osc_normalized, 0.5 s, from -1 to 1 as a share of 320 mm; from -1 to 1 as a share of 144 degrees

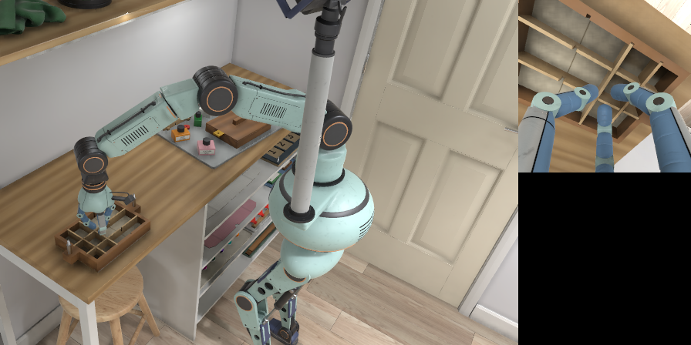R 381 529 77, 1 -4 -100, -2 100 -4, 17, tips 0 -17 147, 15 8 147, -15 8 146. Base. Camera -453 1227 1115, 37 -71 -60, -83 -54 13

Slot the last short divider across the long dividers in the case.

[0.000, 0.000, 0.000, 0.000, 0.000, 0.000, 0.75, 0.000, 0.000, 0.000, 0.000, 0.000, 0.000, 0.000, 0.000, 0.000, 0.005, -0.159, 0.000]
